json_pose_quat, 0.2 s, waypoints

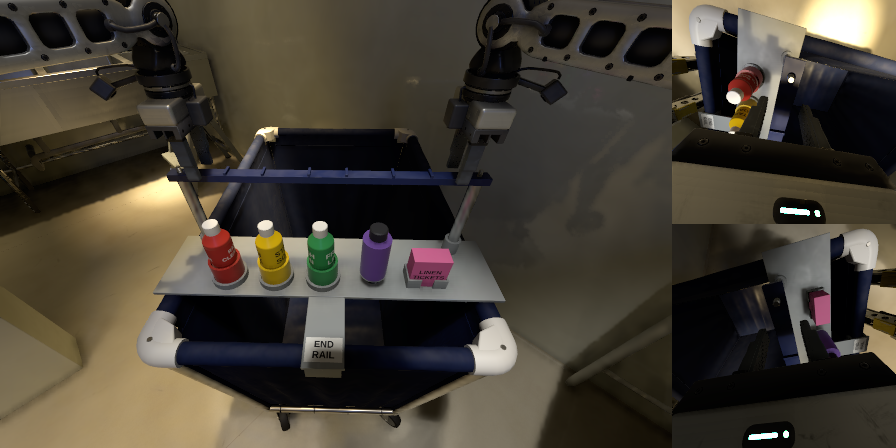R 537 -216 244, 0 0 -100, -100 3 0, 44. L 549 243 245, 0 0 -100, 100 -3 0, 44. Base. Head 0 42. Camera 124 0 486, 74 0 -67, 0 -100 0
{"right": {"position": [0.537, -0.216, 0.244], "rotation": [0.000, -0.698, 0.716, 0.001], "gripper": 0.044}, "left": {"position": [0.549, 0.243, 0.245], "rotation": [0.002, 0.716, 0.698, 0.001], "gripper": 0.044}, "base": [0.000, 0.000, 0.000], "head": [-0.001, 0.733]}

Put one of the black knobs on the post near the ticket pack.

{"right": {"position": [0.537, -0.216, 0.269]}, "left": {"position": [0.549, 0.243, 0.269], "rotation": [0.001, 0.716, 0.698, 0.001]}}
